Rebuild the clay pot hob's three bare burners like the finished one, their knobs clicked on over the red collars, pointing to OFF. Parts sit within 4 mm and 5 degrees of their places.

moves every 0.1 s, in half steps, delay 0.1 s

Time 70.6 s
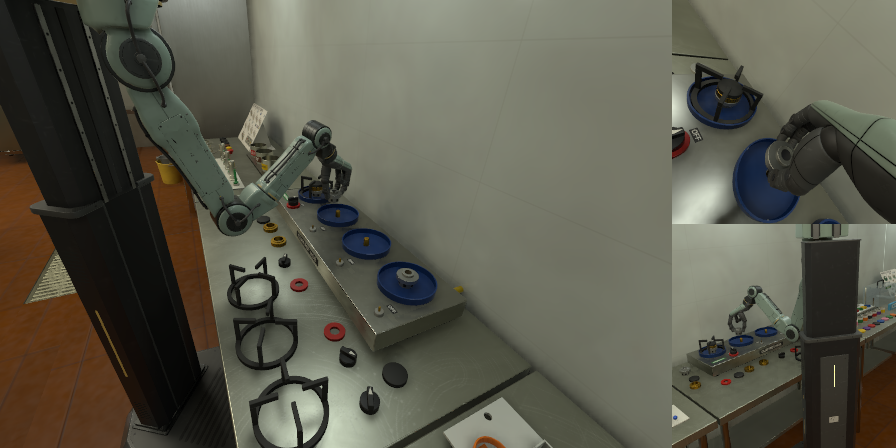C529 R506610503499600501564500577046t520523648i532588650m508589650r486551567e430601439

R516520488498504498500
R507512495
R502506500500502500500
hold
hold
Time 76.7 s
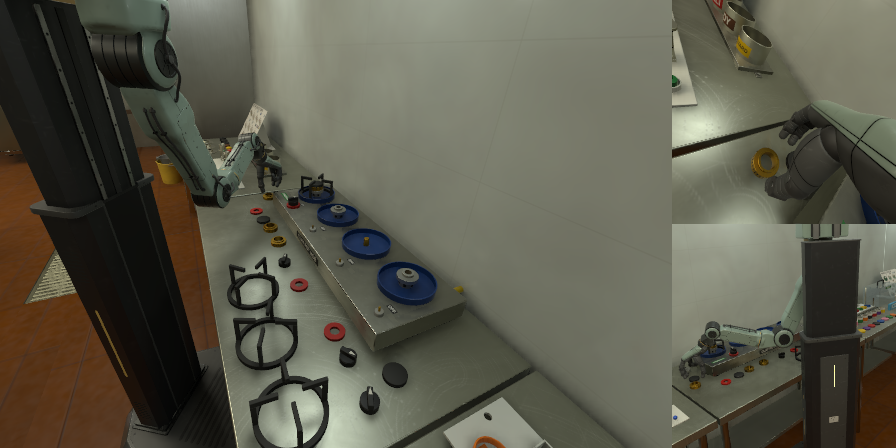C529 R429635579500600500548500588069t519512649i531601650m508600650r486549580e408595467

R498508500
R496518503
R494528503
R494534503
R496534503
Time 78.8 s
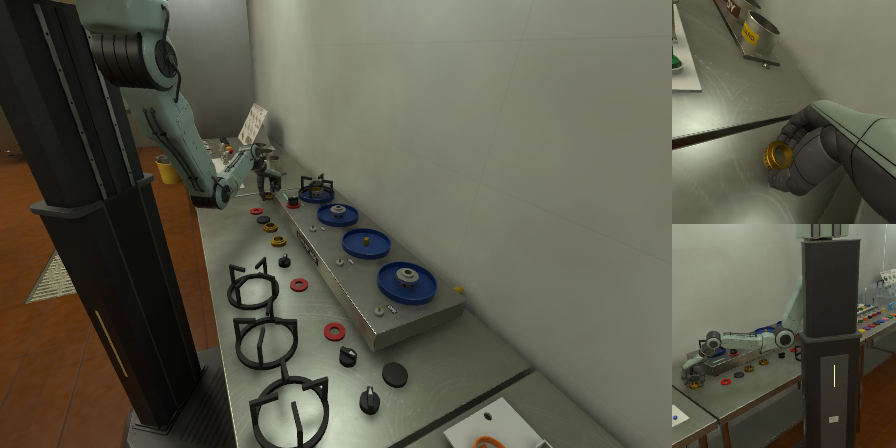C529 R428646580500600500548500588045t520523648i531588650m508587650r487549575e407596466

R502480498r500501497
R507460493
R522442481r500501497
R534432467
R546428455r500501497
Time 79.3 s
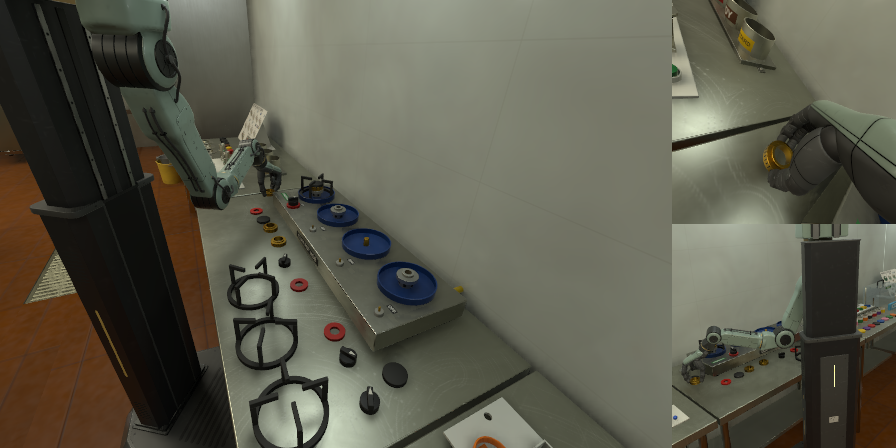C529 R432635576500600500548500588045t520523649i531588650m508587650r486550570e408597464

R553428448500502500500
R557430446
R557430444
R559432443498502500500
R559434443498504500500
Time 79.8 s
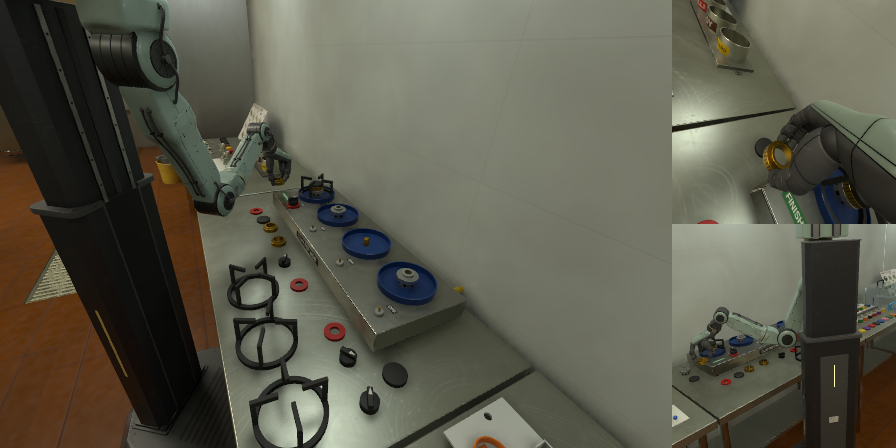C529 R446617563500600501549499587045t520523649i531588650m508587650r486551568e414598459

R559436441498504500500
R562440439498504500500
R568456436498504500500
R571474432498506500500
R575488427498506500500
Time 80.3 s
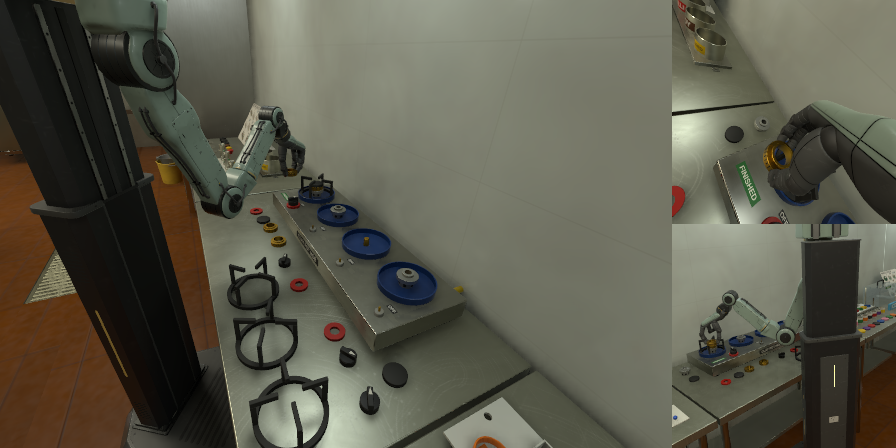C529 R463603546500600501553500585045t520523649i531588650m508587650r486551568e421598456

R575494427500506500500
R575498427500508500500
R575502427498508498500
R573510427498508498500
R573516429500508500500
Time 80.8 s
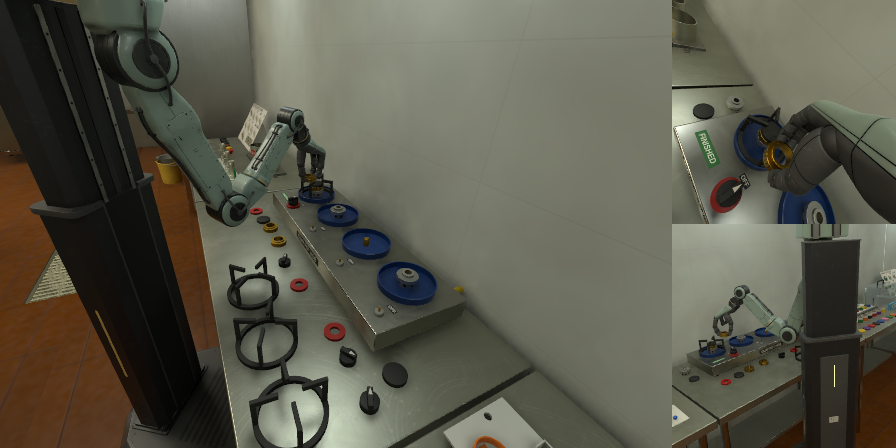C529 R486603524500600500559500581045t520523649i531588650m508587650r486551568e426600447

R573518429500508500500
R571520430498508498500
R564520437498508498500
R557520444500506498500
R541522458500504500500
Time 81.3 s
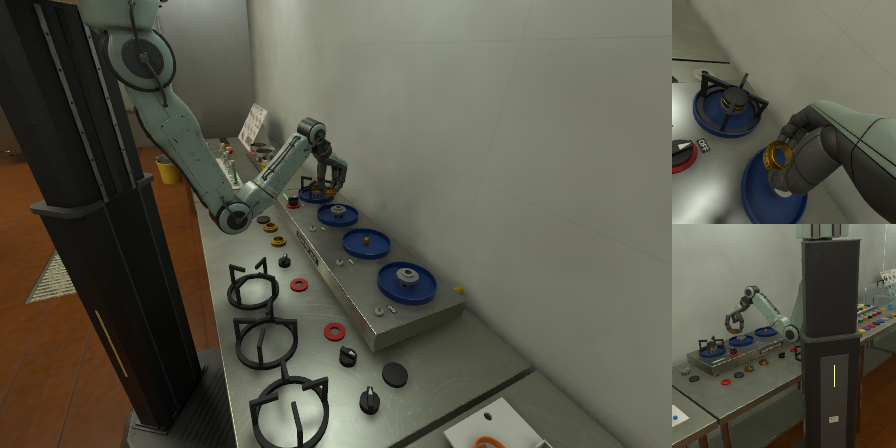C529 R503608507500600500564500577045t520523649i531588650m508587650r486551568e430601440

R528522472
R514518486500502498500
R505512495
hold
R500500500
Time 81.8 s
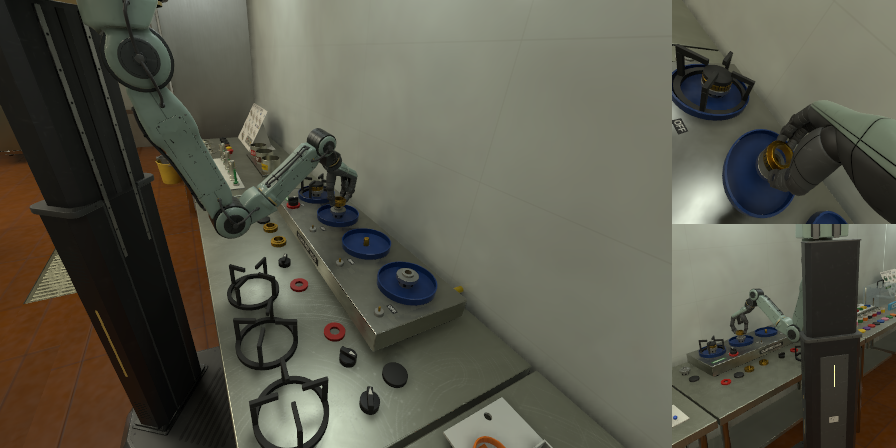C529 R508613501500600500565500576045t520523649i531588650m508587650r486551568e430601437

hold
hold
hold
R500502498
R501508496
R502514498
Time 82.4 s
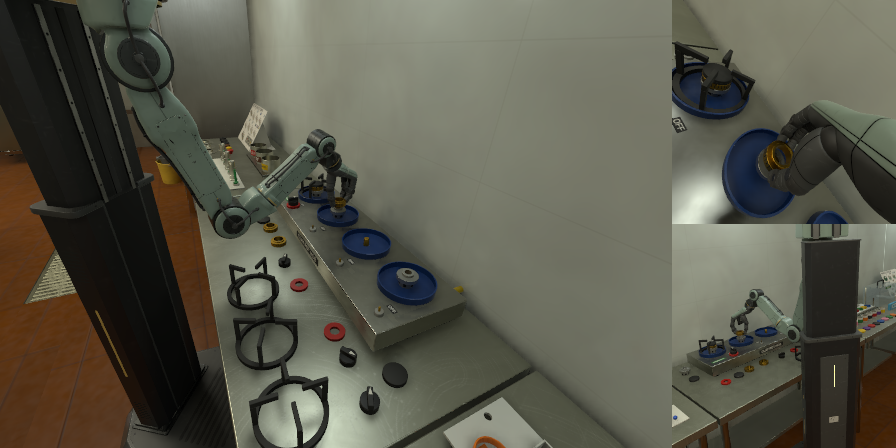C529 R509615501500600500565499576045t520523649i531588650m508587650r486551568e429601437

R500520498
R498518498
R500512500
R500506500
hold
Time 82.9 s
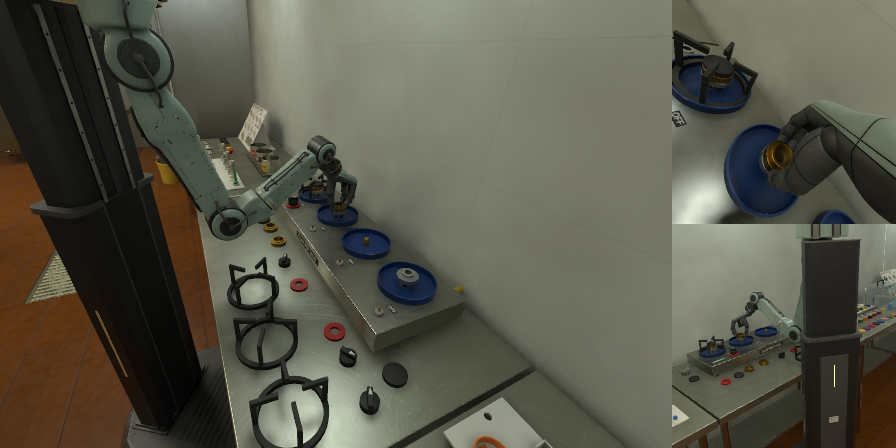C529 R509619501500600500565499576045t520523649i531588650m508587650r486551568e427602436

hold
R500502500
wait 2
Rt501516497i499492499m500493498
R500500500t499500500i500499500m500499500
Rt500499500i500501500m500501500
hold
Rt501500500i500501500m500501500
Ri500501500m500501500
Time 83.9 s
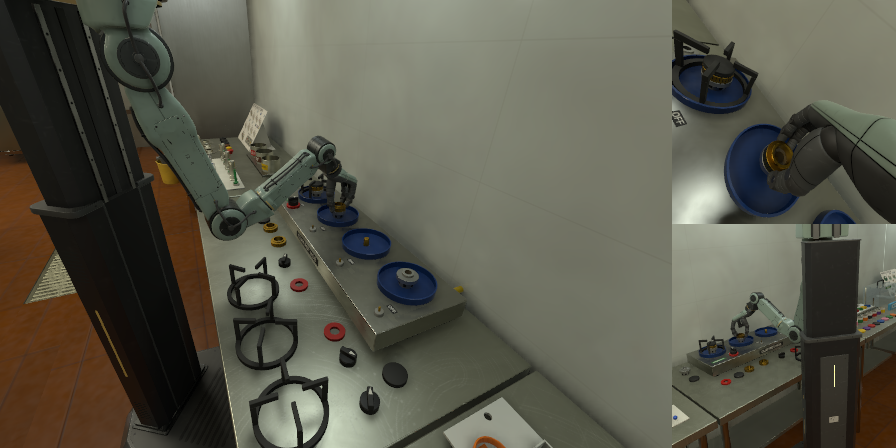C529 R509619501500600500565499576049t520521649i531590650m508589650r486551568e427602436

Rt500496500i500505500m500505500r500500501
Rt500495500i499506500m500506500r500498506
Rt500497500i500503500r500499506
R500496500t500501500m500501500r500499507
R499480504t500498500i500502500m500503500r500499506
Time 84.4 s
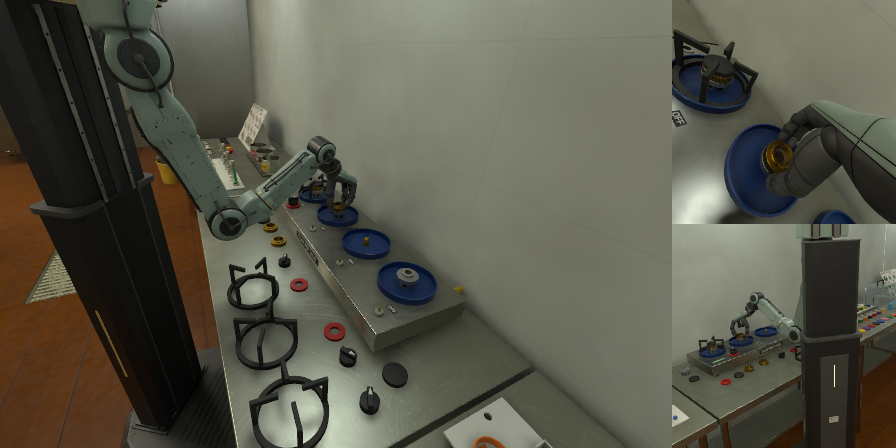C529 R508618501500600500565500576058t520517649i531595650m508594650r487549576e427602436

R494462513t500494500i500506500m500507500
R483454539500496500500i500507500r500500503
R473456564500494500500t500496500
R467460583500494500500r500500501
R462466592500494502500
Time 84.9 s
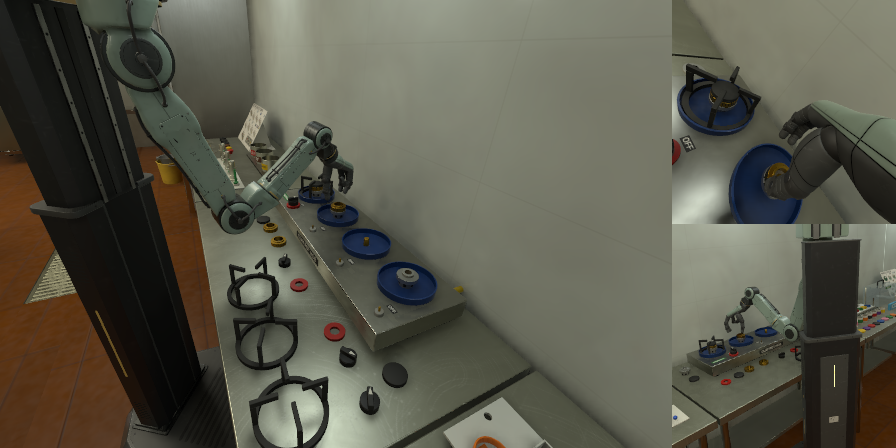C529 R502606517500600500562499578071t520511649i531602650m508601650r487549580e432599444

R459472595500494502500
R459478597500494500500
R459486599500494500500
R457492601
R457498599502496500500
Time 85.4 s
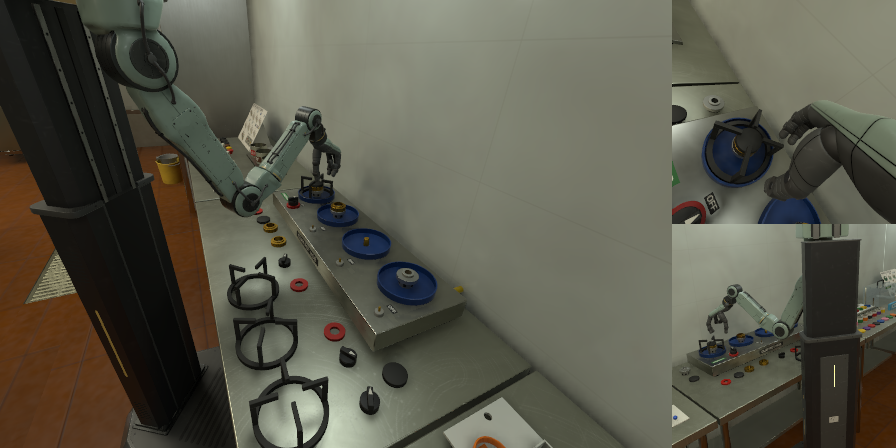C529 R492602541500600499559501581071t520511649i531602650m508601650r487549580e433593460

R457500599502496500500
R459502599
R459506597502498500500
R462526592
R465548584
